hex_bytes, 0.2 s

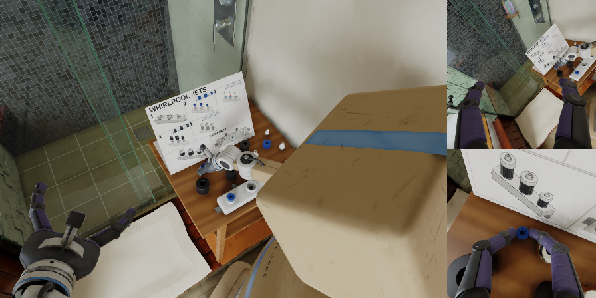R -52 1007 606, -42 84 35, 63 -1 78, 20, tips 0 -17 147, 0 20 147. L -217 453 197, -12 49 87, 90 42 -12, 126, tips 0 75 146, 0 -74 147. Base. Camera 1036, 2 82 57, 100 -3 0

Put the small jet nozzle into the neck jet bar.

845800796800800800F9D80085E7DB80076C7C4800800800800800800000800800800800800800800800800
